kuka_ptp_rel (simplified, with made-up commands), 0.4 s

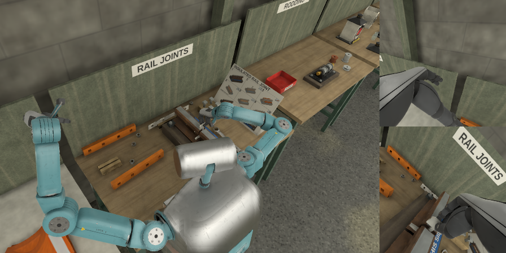R joints 85 89 -64 132 69 -70 47, 450 -360 223, 6 0 -100, 100 -1 6, 1, tips 15 38 123, 22 53 125, 4 53 124. L joints 131 48 -56 75 -107 100 -102, 549 332 604, 45 -54 -71, -77 -64 0, 96, tips 15 12 123, 21 -106 124, 4 -106 125. Torso joints 260. Base. Camera -234 436 1329, 48 -48 -74, -64 -76 8

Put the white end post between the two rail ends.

R: PTP_REL {A1 -0.78, A2 0.17, A3 -0.59, A4 0.17, A5 -1.02, A6 0.98, A7 0.43}
R: GRIP(0.0)
